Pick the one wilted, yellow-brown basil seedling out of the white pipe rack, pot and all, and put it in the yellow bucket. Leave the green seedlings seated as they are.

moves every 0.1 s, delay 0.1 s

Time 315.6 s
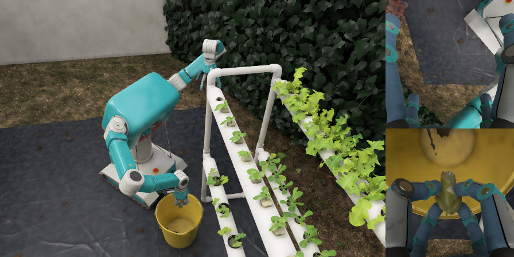C542 R487851484500600500558501582027t500479622i515500623m500520621r479500621e433762452 L525716590500600501444501417126t500573623i573500623m500427623r427500623e537698652

Ri493499497m498495498r505499498
R500501501i493499497m498495498r505499498e493515499 L500501500
R500506501i493499497m498495498r505499498e482543499 L501506499e502507499
R499510501i493499497m498495498r505499498e476562502 L501509499e503511499
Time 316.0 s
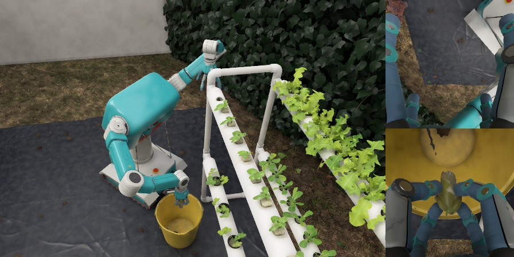C542 R487853485499600500558501582027t500479622i515500623m500520621r479500621e429770452 L525718590500600501444501417126t500573623i573500623m500427623r427500623e538699651

R500507499t500503499i493499497m498495498r506499498e478560506 L499507501e502509500
R501499499500500499500i493499497m498495498r505499498e484541508 L497500502
R501497499i493499497m498495498r505499498e492520506
Rt500502499i493499497m498495498r505499498
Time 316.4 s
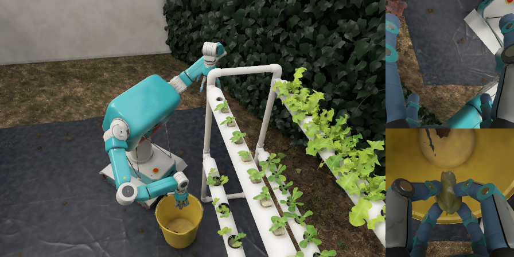C542 R487854484500600500558500582027t500480622i515500623m500520621r479500621e423788454 L525719590500600501444501417126t500573623i573500623m500427623r427500623e538701651

Ri493499497m498495498r505499498
Ri493498497m498495498r505499498
R499503500i493498497m498495498r505498498
R499512500i493498497m498495498r505498498
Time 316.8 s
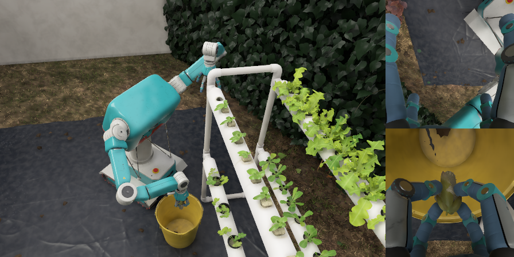C542 R487855484500600500558500582027t500479622i515500623m500520621r479500621e422789455 L525719590500600501444501417126t500573623i573500623m500427623r427500623e538701651

R499523499i493498497m498495498r505498498
R499533498i493498497m498495498r505498498
R499541498i493498497m498495498r505498498
R499546498i493498497m498495498r505498498
